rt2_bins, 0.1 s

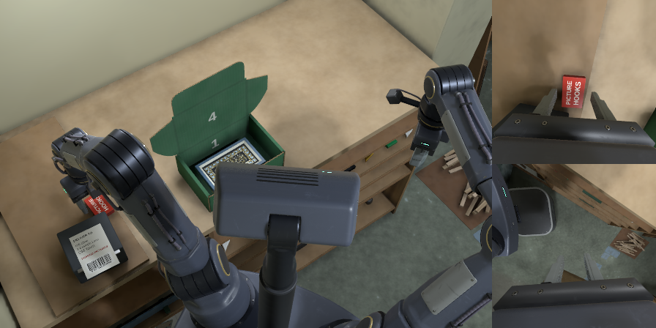R 472 -138 233, 0 0 -100, 100 3 0, 38. L 161 538 46, 0 0 -100, 89 -45 0, 66. Base. Camera -311 -82 1239, 50 23 -83, 41 -91 -1

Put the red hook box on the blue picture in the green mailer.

0 128 128 128 128 128 128 166 128 128 124 128 128 128 107 128 128 128
